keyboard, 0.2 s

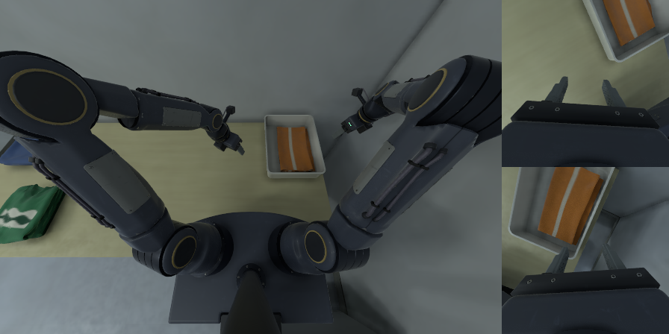R 383 552 458, -14 97 21, 88 2 48, 66. L -68 571 390, 26 95 17, 83 -12 -55, 66. Base. Head 0 62. Camera 813, 0 88 47, 100 0 0

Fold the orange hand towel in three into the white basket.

R> d2 r2 s4 L> a10 r2 e1
